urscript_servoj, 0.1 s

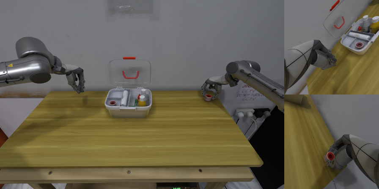R joints 63 50 -49 65 88 -60 -24, 810 -319 786, 1 0 -100, 71 70 0, 28, tips 15 29 134, 26 74 135, 7 73 135, -11 46 60. L joints 63 84 -58 121 71 -59 43, 635 337 912, 0 0 -100, -96 27 0, 0, tips 18 -45 135, 26 -55 136, 6 -55 135, -11 -44 66. Torso joints 562. Base. Head 5 37. Camera 143 8 1275, 80 7 -60, 9 -100 0
servoj([1.0986, 0.8697, -0.8578, 1.1427, 1.5438, -1.0510, -0.4251]) # right
rq_move(186) # right
set_thumb([0.015, 0.029, 0.134]) # right
set_index([0.026, 0.074, 0.135]) # right
set_middle([0.007, 0.073, 0.135]) # right
set_ring([-0.011, 0.046, 0.060]) # right
servoj([1.1024, 1.4714, -1.0126, 2.1068, 1.2455, -1.0212, 0.7427]) # left
rq_move(255) # left
set_thumb([0.018, -0.045, 0.135]) # left
set_index([0.026, -0.055, 0.136]) # left
set_middle([0.006, -0.055, 0.135]) # left
set_ring([-0.011, -0.044, 0.066]) # left
set_torso([0.562])
set_base([0.000, 0.000, 0.0000])
set_head([0.0868, 0.6407])

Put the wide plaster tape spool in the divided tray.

servoj([1.1181, 0.8892, -0.8566, 1.2149, 1.5258, -1.0749, -0.3487]) # right
rq_move(221) # right
set_thumb([0.016, 0.040, 0.131]) # right
set_index([0.025, 0.068, 0.134]) # right
set_middle([0.007, 0.068, 0.134]) # right
set_ring([-0.011, 0.045, 0.061]) # right
set_thumb([0.018, -0.049, 0.133]) # left
set_index([0.026, -0.053, 0.135]) # left
set_middle([0.006, -0.054, 0.135]) # left
set_base([0.000, 0.000, -0.0002])
set_head([0.0853, 0.6407])
